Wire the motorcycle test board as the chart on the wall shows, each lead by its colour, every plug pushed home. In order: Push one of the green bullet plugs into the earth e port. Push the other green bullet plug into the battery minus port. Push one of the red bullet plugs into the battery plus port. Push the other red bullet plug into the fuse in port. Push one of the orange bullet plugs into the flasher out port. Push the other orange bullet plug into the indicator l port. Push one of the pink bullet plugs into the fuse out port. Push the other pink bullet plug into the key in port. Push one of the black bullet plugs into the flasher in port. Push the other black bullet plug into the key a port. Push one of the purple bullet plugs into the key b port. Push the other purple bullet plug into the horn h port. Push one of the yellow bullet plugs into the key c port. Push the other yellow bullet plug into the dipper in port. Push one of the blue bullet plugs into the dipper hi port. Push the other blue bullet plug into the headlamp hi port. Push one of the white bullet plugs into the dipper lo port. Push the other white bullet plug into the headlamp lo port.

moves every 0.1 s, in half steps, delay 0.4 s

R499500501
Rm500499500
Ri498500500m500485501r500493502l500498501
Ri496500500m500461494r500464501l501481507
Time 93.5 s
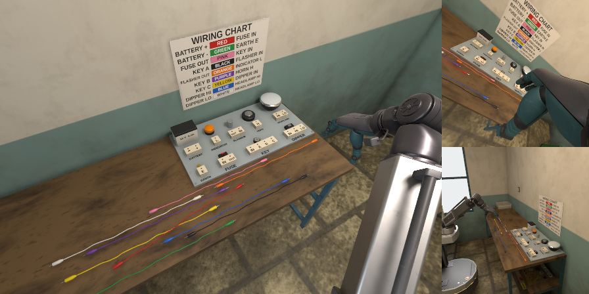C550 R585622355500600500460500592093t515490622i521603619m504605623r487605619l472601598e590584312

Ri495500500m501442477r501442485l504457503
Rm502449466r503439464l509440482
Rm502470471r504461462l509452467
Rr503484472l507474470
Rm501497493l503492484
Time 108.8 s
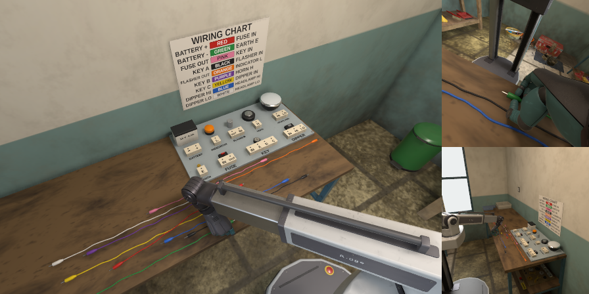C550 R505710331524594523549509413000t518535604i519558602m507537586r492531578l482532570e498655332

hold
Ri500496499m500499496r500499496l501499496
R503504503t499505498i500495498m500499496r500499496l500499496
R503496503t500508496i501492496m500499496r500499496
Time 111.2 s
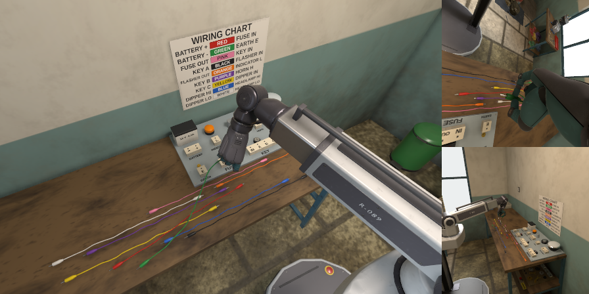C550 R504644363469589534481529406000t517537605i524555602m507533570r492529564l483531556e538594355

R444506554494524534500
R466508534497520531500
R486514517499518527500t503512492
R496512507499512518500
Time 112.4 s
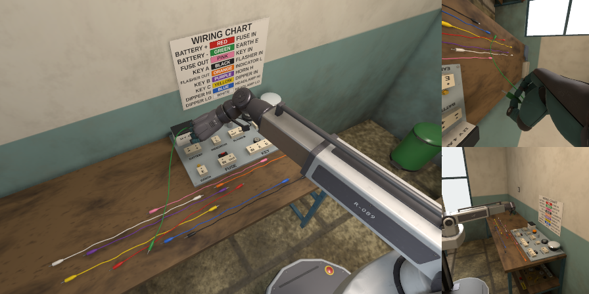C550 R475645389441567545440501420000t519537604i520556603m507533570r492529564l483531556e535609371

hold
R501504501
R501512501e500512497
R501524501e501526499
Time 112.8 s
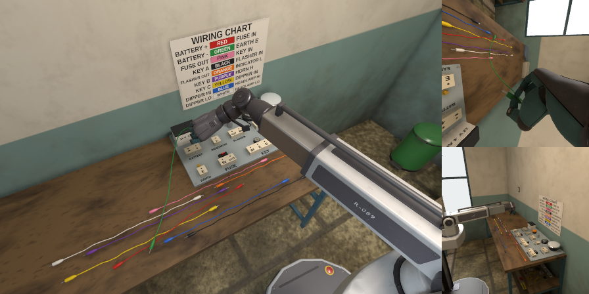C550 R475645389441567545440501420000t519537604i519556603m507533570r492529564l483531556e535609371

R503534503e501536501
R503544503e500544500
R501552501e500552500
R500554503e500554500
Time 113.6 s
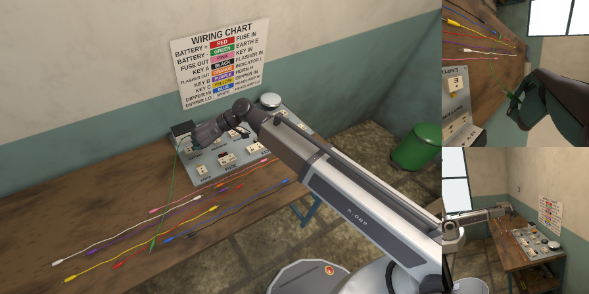C550 R475656389441567545440501420000t519537604i519556603m507533570r492529564l483531556e535620371

R503544503e500544500
R503540503e501542499
R501540501e501542499
R501544501e500544500
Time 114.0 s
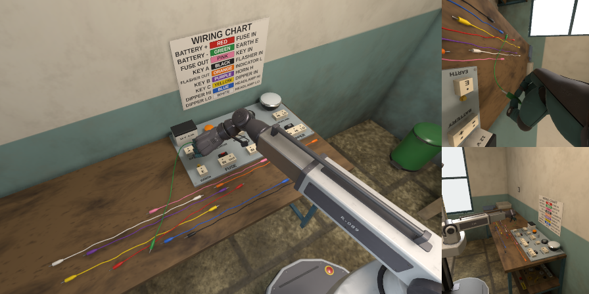C550 R475666389441567545440501420000t519537604i519556603m507533570r492529564l483531556e535630371

R501540501e500542500
R501538501e500540500
R501542501e500544500
R500540503e500542500
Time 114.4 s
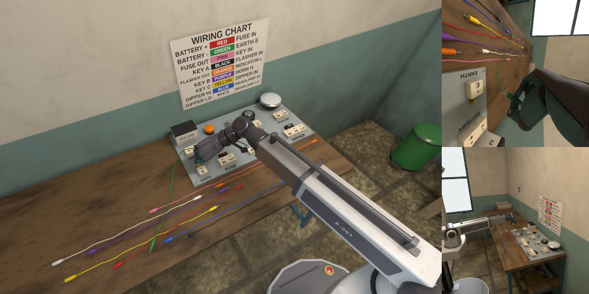C550 R475675389441567545440501420000t518537605i519556603m507533570r492529564l483531556e535639371

R500530503e500532500
R501516501
hold
hold
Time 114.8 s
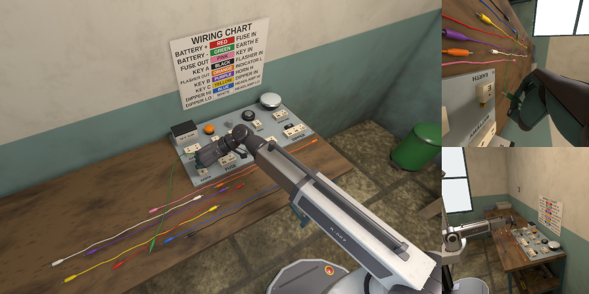C550 R475684389441567545440501420000t518537605i519556603m507533570r492529564l483531556e535649371

hold
R501502501
hold
R501500501499500499500
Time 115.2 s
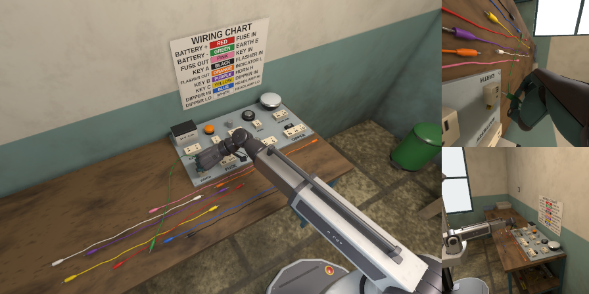C550 R475688389441567545440501420000t518537605i519556603m507533570r492529564l483531556e535653371

R499502504493502493500
R497502506487502487500
R497502506487500484500
R499500504490500487500
R499500504493500493500
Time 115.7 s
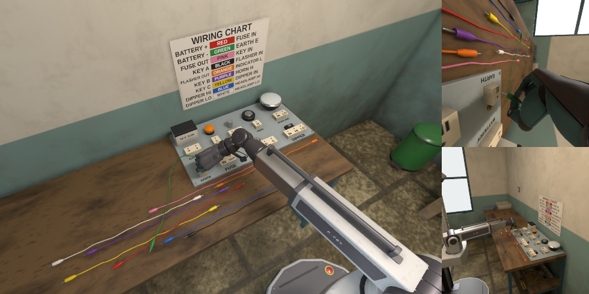C550 R475689389442569544440501420000t518537605i519556603m507533570r492529564l483531556e535653371

R500500503496500496500
hold
hold
R503500500500486500500
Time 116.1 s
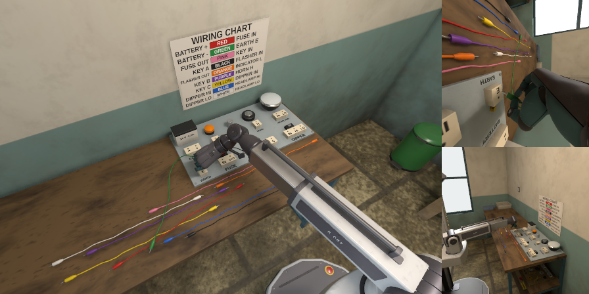C550 R475689389449577539440500420000t518537605i519556603m507533570r492529564l483531556e531650375

R501500499500472500500
R500500497499468501500i501494496
R500500497499472501500t499505497i501495496
R500500500500482500500
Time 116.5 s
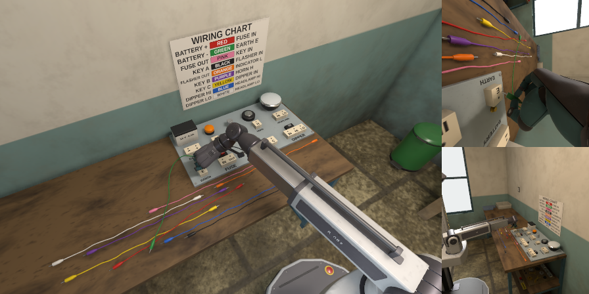C550 R474689389450578537440500420000t518537605i519556603m507533570r492529564l483531556e530650376

R501500501500492500500i501495497
R501500501500496500500t500505497
hold
hold
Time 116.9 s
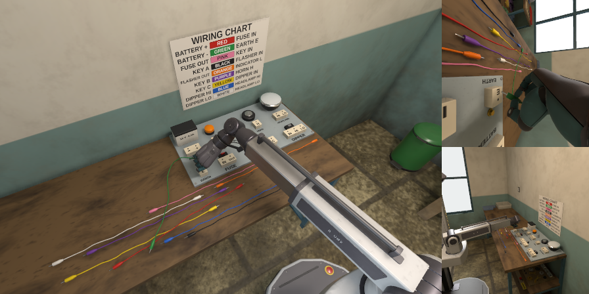C550 R474690388443578526459500409000t517537605i519556603m507533570r492529564l483531556e527650382

R501498504500514500500
R503498506500528500500
R503500506500532500500i501494496
R501500504500528500500i501495497
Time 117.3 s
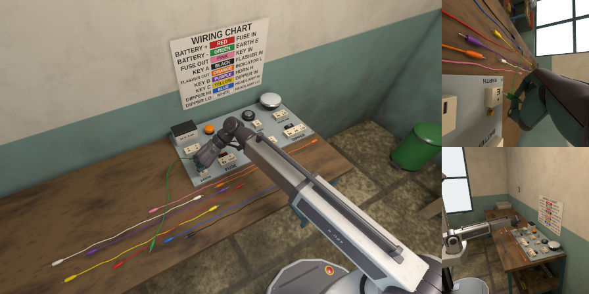C550 R474690388442578524461500408000t517537605i519556603m507533570r492529564l483531556e527650384

R500500503500518500500
R503498503500508500500
hold
hold
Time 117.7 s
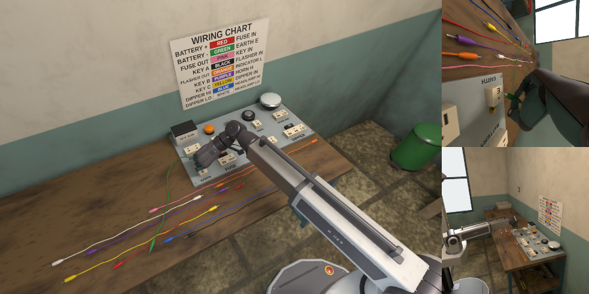C550 R474690389447578533447500415000t517537605i519556603m507533570r492529564l483531556e529650379

R501500501
hold
R500502503501502501500
R493506507507502507500
R486508511511500514500
R483510514514498517500
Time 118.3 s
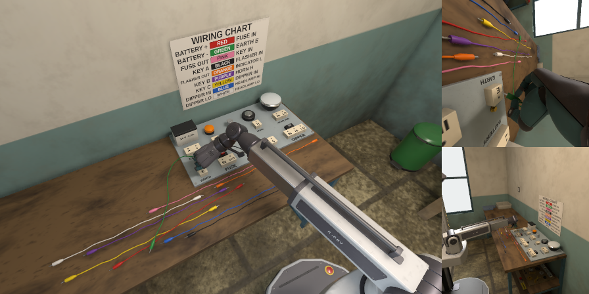C550 R474690390450578537440500420000t517537605i519556603m507533570r492529564l483531556e530650376

R484512516514500514500
R490512510510500510500
R496508504
R501504501
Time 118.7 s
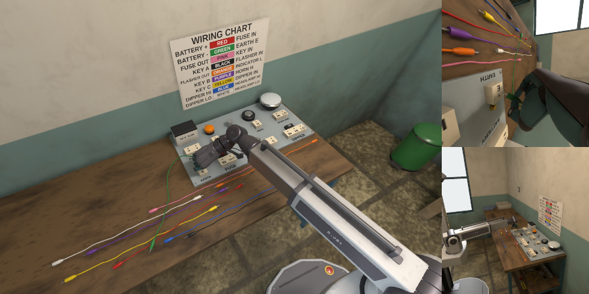C550 R473690390448575540439501420000t517537605i519556603m507533570r492529564l483531556e530652375

hold
hold
hold
hold
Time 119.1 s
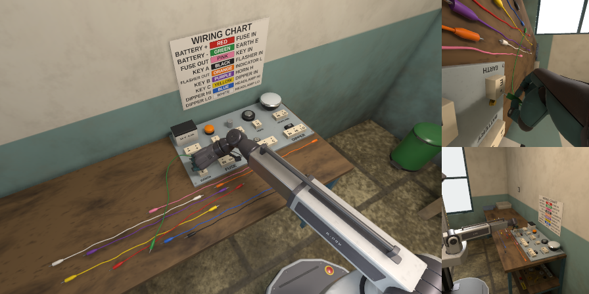C550 R470693393441567546440502420000t517537605i519556603m507533570r492529564l483531556e530656375

R506498500499500513500t500504498m500500501
R508496500499502524500t500503498i501496497m500500502l501500502
R508498500500502520500i501496498m500500503r500500501l501500503
R506500500m500500504r500501502l501500504
R503502500i500497498m500501504r499501502l500500505
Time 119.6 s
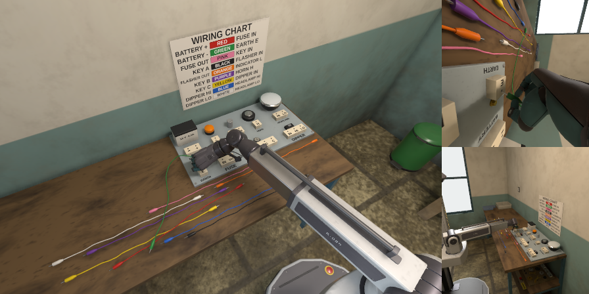C550 R470693393441567546440502420000t517537605i519556603m507533570r492529564l483531556e530657375

R503504500501500501500m500501504r499500502
R504504499509500508500t500502499l500500504
R508502497517500520500m500500502r500500501
R510500496520500525500m500500502
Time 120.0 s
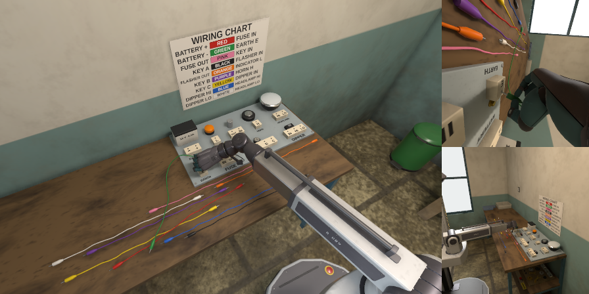C550 R471692392434559546439495421000t517537605i520556603m507532573r492529566l483531558e535661374

R510500496521502524500
R510500496517502520500
R510500496514500514500
R508500497509500508500
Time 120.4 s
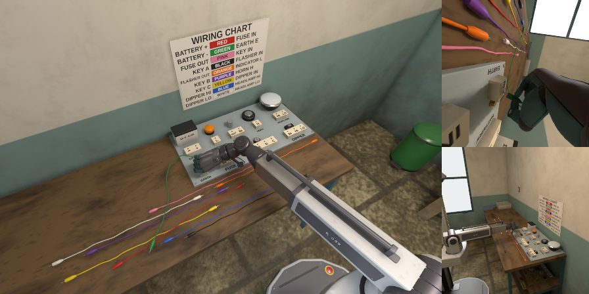C550 R471693392430551550440496420000t517537605i519556603m507533576r492529569l482531562e537664371

R506500497
R504500499501500499500
hold
R501500501500500500500
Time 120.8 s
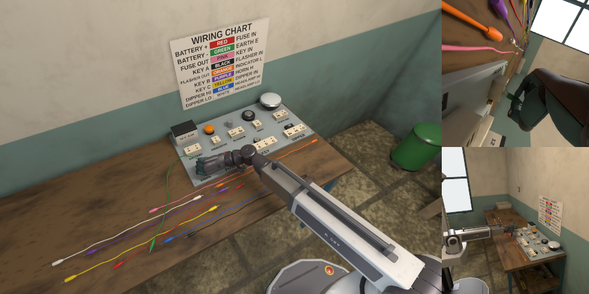C550 R473692391424534556440497420000t517537605i519556603m507533578r492530570l483531562e542670367

hold
hold
Rt501504498i501496498
Rt501506497i501494497m500500498r500500497l501500500
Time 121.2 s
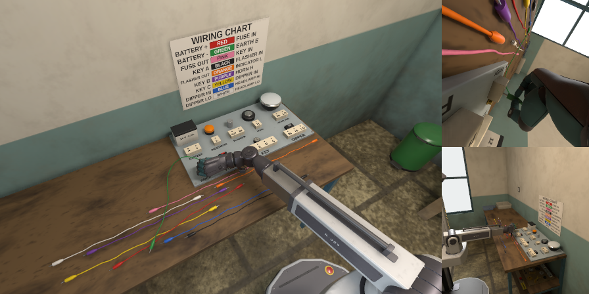C550 R474692390424532557440499420000t517537605i519556603m507533578r492530570l483531562e543670366

Rt501507496i501493496m500499496r500499496l501500498
Rm500499496l501500497
Rm500499496r500499496l501500497
hold
Rm500500497r500500497l501500498
R503502503
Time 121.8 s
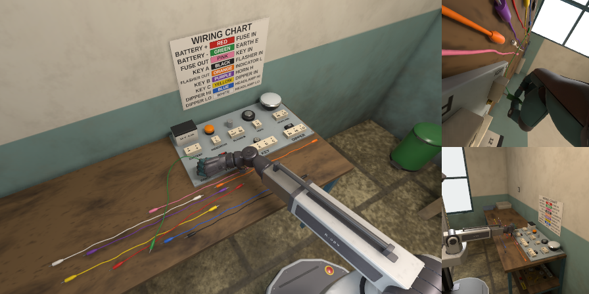C550 R474692390424532557440498420000t517537605i519556603m507533576r492529569l483531561e543670366

R503506503
R501508501m500500499r499500498
R499508501t502509495i502492495
R499506501t502510494i502491494
R501504501t502512493i502489493
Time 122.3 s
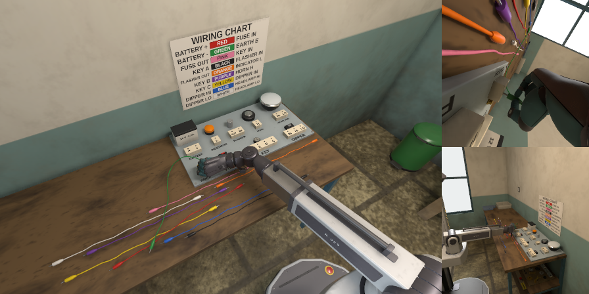C550 R474692390424532557440498420000t516537605i519556603m507532571r492529565l483531557e543671366

Rt503513492i501488492
Rt503514491i501487491
Rt504514491
hold
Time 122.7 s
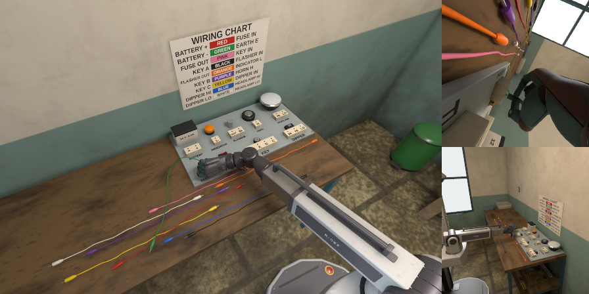C550 R474693390424532557440498420000t516537605i521556603m507532570r492528564l483531557e543672366

hold
hold
hold
hold
Rt505521485i504482485m500500501r500501499l500500501
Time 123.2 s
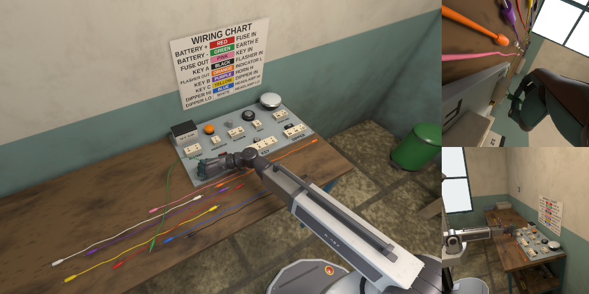C550 R474693390424532557440498420000t516537605i520556603m507532570r492528564l483531557e543672366

Rt506526480i505479480
Rt506526479i505478479m500501500
Rt506527478i506478479m500500499
R499504501l501500500
R499508501
R499512501
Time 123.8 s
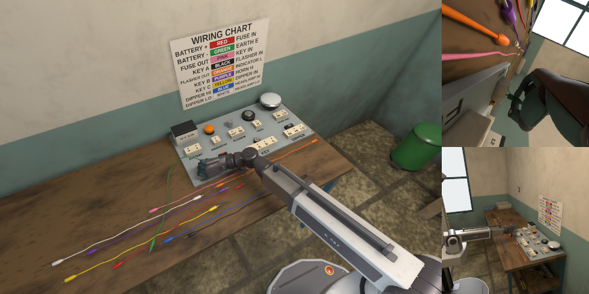C550 R474693390424532557440498420000t516537605i519555603m507532571r492529564l482531557e543672366

R499514501
R499516501
R497516503
R497518503
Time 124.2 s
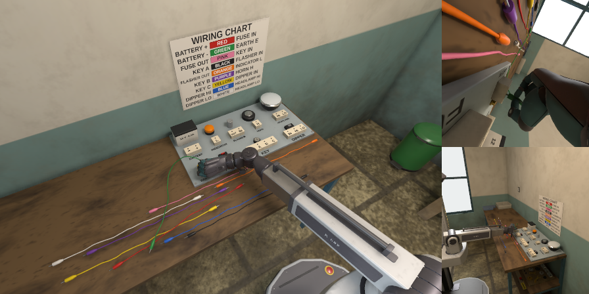C550 R474694391424532557440498420000t517538605i519555603m507532570r492529564l483531557e543672366

R496520504
hold
R496518504
hold
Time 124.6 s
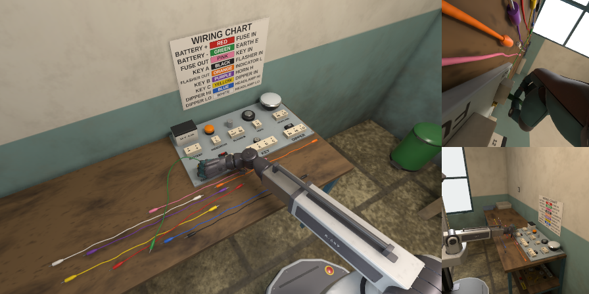C550 R474695390424532557440498420000t516538605i519556603m507532570r492529564l483531557e543673366

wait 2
R497510503t507523483i505480483r500500498
R499502501499500499500t506519487i504483487m500500499r500499498l501500499
R499500501493500490500t506515490i503487490
R499498501486500480500t505510494i502491494
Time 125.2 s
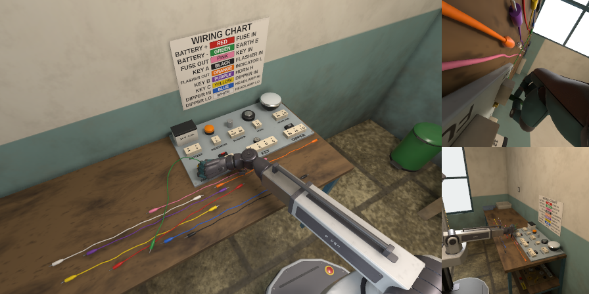C550 R474696390424532557440498420000t514538604i519556603m507532570r492529564l483531557e543674366

R499496501480500475500t504508495i501493495
R499494501479500473500t503507496i501494496l501501501
R499494501484500482500t503506496i501495497
Rm500500501r499501500
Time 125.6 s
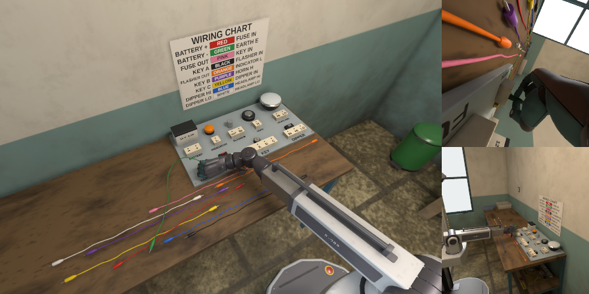C550 R474696390425536556440498420000t514538604i519556604m507532569r493528563l483531556e542672366

R500498500499500499500t502505497i501496498m500500502l500500502
Rt501505497m500500503r499501501l501500503
Rt501504498i501497499l500500502
Rt500501499i500499499m500500499l501500500
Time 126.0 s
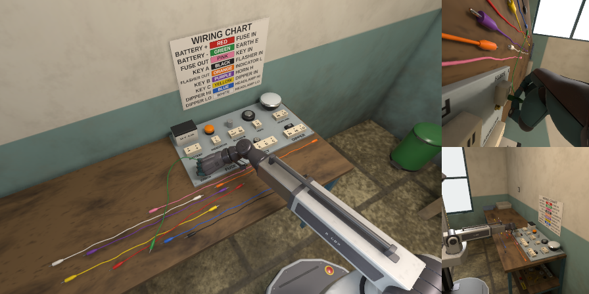C550 R474695390433555550439498421000t516537605i519556604m507532569r493528563l483531556e538664369

Rt500500499i499500500r500500499l500500499
Rt500499500i500501500
R500500503i500501500
Rt500499500i500502500
Rt500496501i499504501
Rt499492499i498509501m500501505r500500503l500500502
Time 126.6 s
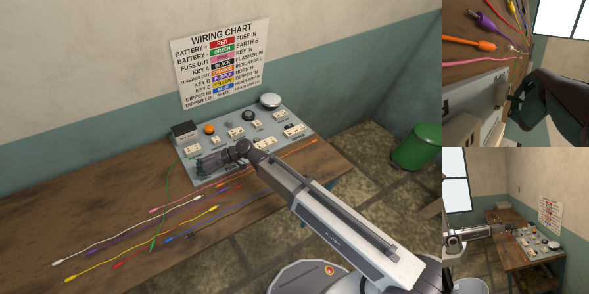C550 R474695390433556550439498421000t516536605i519556604m507532571r492529565l483531557e538664369

Rt501493499i499506501m499502510r500500507l501499506
Rt501498499m499502511r500500506l500500510
R503498500t501502499m499502506l500500505
R511492494m500502505r499501503l500502508
R523482486497500497500r499501503
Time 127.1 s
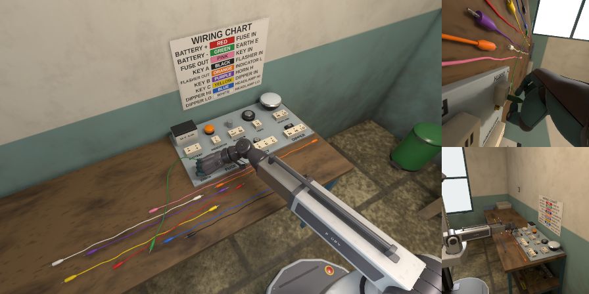C550 R474695390433556550439498421003t516530605i518563605m507533573r492529566l482531557e538664370

R531458480494500494500m500501503r499501503
R532438479493500490500m500501503r500501503
R527428484493500490500r500501503l500501502
R516432493494498492500m500501502
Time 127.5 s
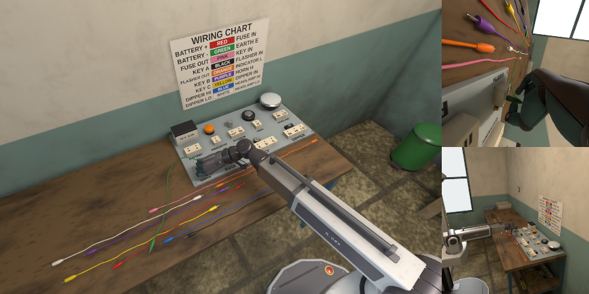C550 R475694389434556550439498421004t517530604i518565605m506535582r492530573l482531566e539663369

R507458499496498496500m500500502
R501486501l501500501
hold
hold
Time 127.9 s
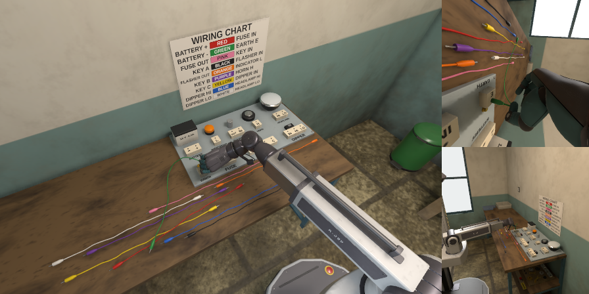C550 R481681385437562547439499421004t517531604i518565605m507536585r491531578l482532570e543652366

R490498487494510492500
R480494472489520483500
R470492459483528475500
R466490452479534470500
R462490448474536472500
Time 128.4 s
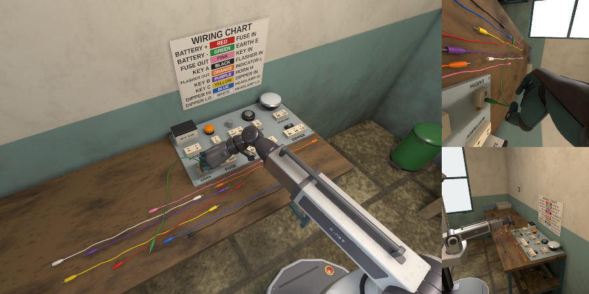C550 R481678384438564546440498420004t517531604i518565605m507536587r491532578l482532571e543646366

R460490446473538473500
R460492444472538475500
R459494442469538477500
R456496439466538480500
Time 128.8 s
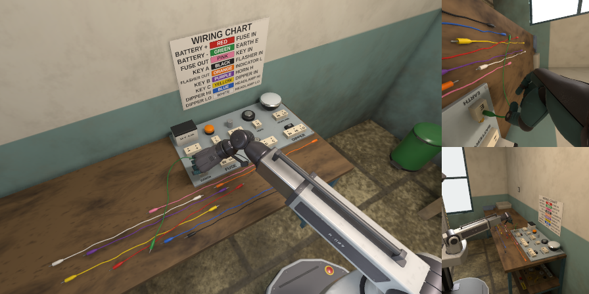C550 R476677376459578547426501433004t517531604i518565605m507536587r491532578l482532571e533639356

R455498435466538483500
R453504431466540483500
R450512428463540486500
R446522427463540489500
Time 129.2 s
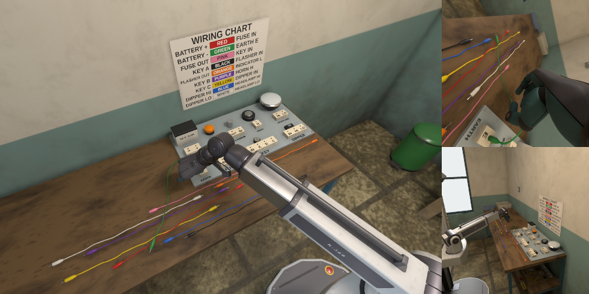C550 R468676364488592537410505456004t517531604i518565605m507536587r491532578l482532571e517632346

R446530424463538492500
R446542421463538494500
R448554422463538497500
R453566431467534499500
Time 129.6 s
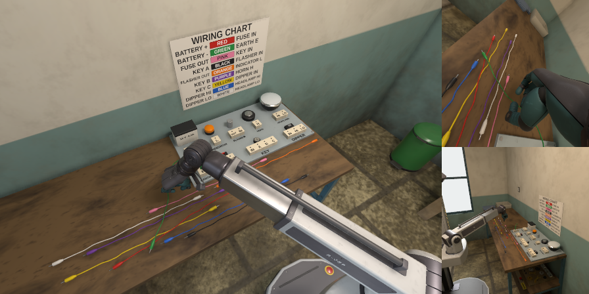C550 R460677350505599516403509479004t517531604i518565605m507536587r491532578l482532571e502630338

R462572442472530500500
R473566462480522503500
R486550477489512503500
R493530490493506501500
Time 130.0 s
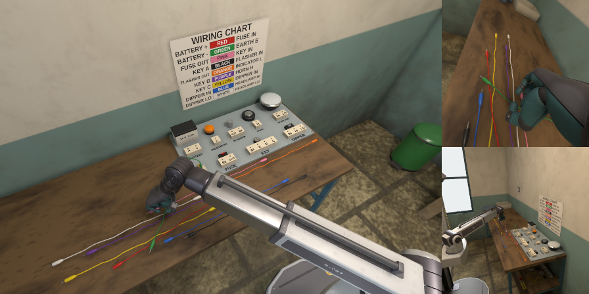C550 R447687330512598483401513507004t517531604i518565605m507536587r491532578l482532571e491638330

R497514497
R500506500
hold
hold
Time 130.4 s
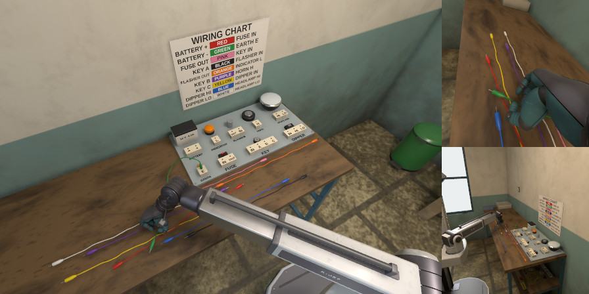C550 R440700320507594467403515521004t517531604i518565605m507536587r491532578l482532571e487651325

hold
R493508482500496506500
R484520462501490510500
R484530462501490510500
R489536475501492507500
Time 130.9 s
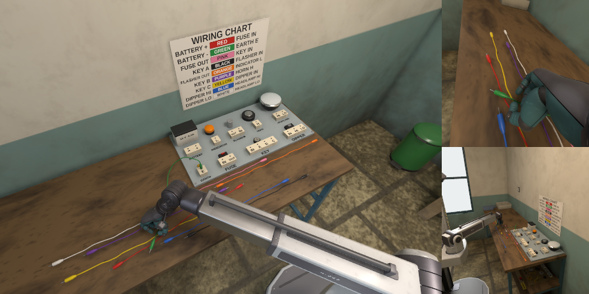C550 R439702319507594465404515522004t517531604i518565605m507536587r491532578l482532571e487654324

R496532487
R500520497
R503514500
Rt501503501i500498502
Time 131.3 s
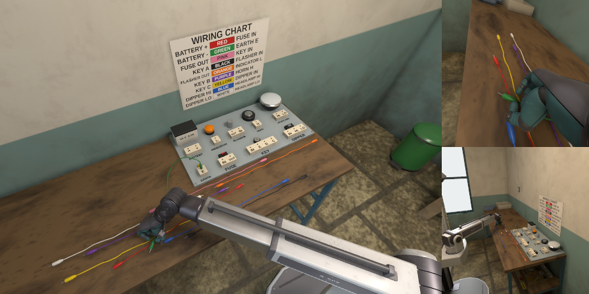C550 R437706313504594466402510517004t517531604i518565605m507536587r491532578l482532571e486658320

Rt501504500i500498502
Rt500504501i500498502
Rt500504500i500497501
hold
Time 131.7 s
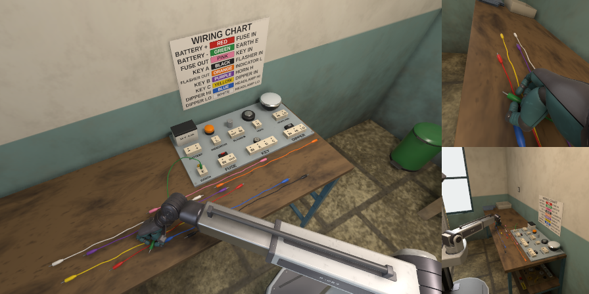C550 R435710311502594467402508516003t517531603i519563602m507536587r491532578l482532571e486661319

R501510501i500497501
Rt500501500i500500501m500500499r500500499
Rt500504499i500498500m500499497r500499496l501500497
Rt500505498i501497499m500498496l502499496
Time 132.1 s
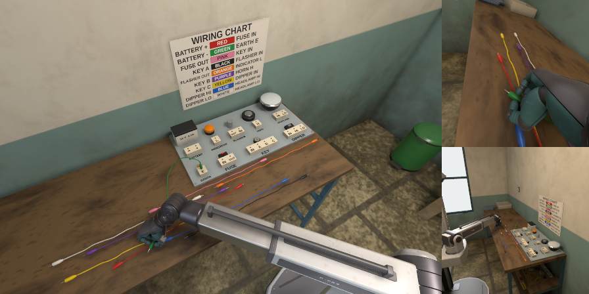C550 R436710311503594467402508515000t518534603i519559602m507536587r491532578l482532571e486662319

Rm500498496r500499496
Rm500498496r500499496l502499496
Rt499503499i500496500m500498496r500499496l501499496
Rt499503499m500499496r500499496l501499496
